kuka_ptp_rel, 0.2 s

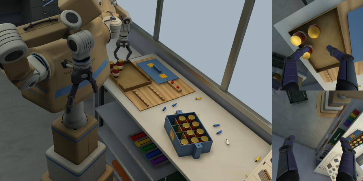R joints 152 31 -104 118 -84 56 83, 265 -221 510, 0 0 -100, 0 100 0, 126, tips 0 -74 146, 0 74 147. L joints 80 137 -129 82 -45 13 -98, -147 655 128, 0 0 -100, 73 68 0, 49, tips 0 33 146, 0 -32 146. Torso joints 651. Base. Camera 868 -888 1222, -40 70 -59, 84 54 7

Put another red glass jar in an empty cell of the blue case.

R: PTP_REL {A1 0.01, A2 0.05, A3 -0.03, A4 0.01, A5 -0.02, A6 -0.01, A7 -0.05}
L: PTP_REL {A1 1.72, A2 -1.57, A3 -2.72, A4 -8.95, A5 -0.10, A6 5.79, A7 -0.41}
L: GRIP(49.0)
